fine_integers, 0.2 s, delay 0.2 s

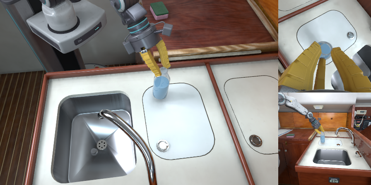R 641 -33 1032, 61 -4 -79, 35 -89 31, 25. Camera 825 -386 1526, -32 42 -85, 78 62 1
64091,-3256,103205,27323,6510,9191,2493

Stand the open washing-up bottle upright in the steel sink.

63716,-4008,103682,27330,6308,9235,409
